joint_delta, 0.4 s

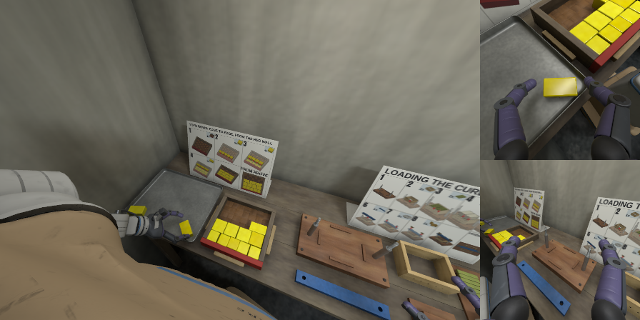R joints -17 31 23 102 -63 21 111, 359 -274 260, 63 77 -14, 77 -63 -1, 126, tips 0 -74 146, 0 74 147. L joints -47 62 -18 100 6 7 129, 215 400 59, 61 -35 -71, -49 -87 1, 78, tips 0 47 146, 0 -47 147. Torso joints 677. Base. Head 33 45. Camera 79 45 730, 59 39 -71, 55 -84 0

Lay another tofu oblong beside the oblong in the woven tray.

R500500499498500500498500 L518484485477502507492499t500500500i500500500 T501 B500500500
